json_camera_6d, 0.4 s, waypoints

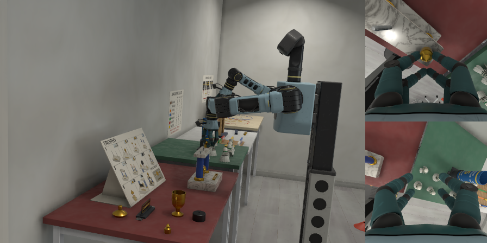R 206 -80 2214, -42 84 33, -8 -39 92, 48, tips 19 -32 131, 19 32 131, -19 33 131, -19 -33 131. L 144 121 1998, -6 99 14, -37 -15 91, 18, tips 18 17 131, 19 -17 132, -19 -4 127, -19 8 127. Base. Camera 587, 6 -99 -14
{"right": {"position": [0.206, -0.080, 2.214], "rotation": [-0.903, -0.363, -0.231, -0.076, -0.393, 0.916], "gripper": 0.048, "thumb": [0.019, -0.032, 0.131], "index": [0.019, 0.032, 0.131], "middle": [-0.019, 0.033, 0.131], "ring": [-0.019, -0.033, 0.131]}, "left": {"position": [0.144, 0.121, 1.998], "rotation": [-0.925, -0.007, -0.380, -0.374, -0.154, 0.914], "gripper": 0.018, "thumb": [0.018, 0.017, 0.131], "index": [0.019, -0.017, 0.132], "middle": [-0.019, -0.004, 0.127], "ring": [-0.019, 0.008, 0.127]}, "base": [0.000, 0.000, 0.000]}

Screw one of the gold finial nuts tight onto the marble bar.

{"right": {"position": [0.206, -0.079, 2.214], "rotation": [-0.903, -0.362, -0.231, -0.076, -0.394, 0.916], "gripper": 0.049, "thumb": [0.019, -0.033, 0.131], "index": [0.019, 0.032, 0.131], "middle": [-0.019, 0.033, 0.131], "ring": [-0.019, -0.033, 0.131]}, "left": {"position": [0.141, 0.123, 1.980], "rotation": [-0.792, -0.137, 0.594, 0.607, -0.075, 0.791], "gripper": 0.003, "thumb": [0.018, 0.005, 0.126], "index": [0.019, 0.004, 0.122], "middle": [-0.019, 0.003, 0.124], "ring": [-0.019, 0.000, 0.125]}, "base": [0.000, 0.000, 0.000]}
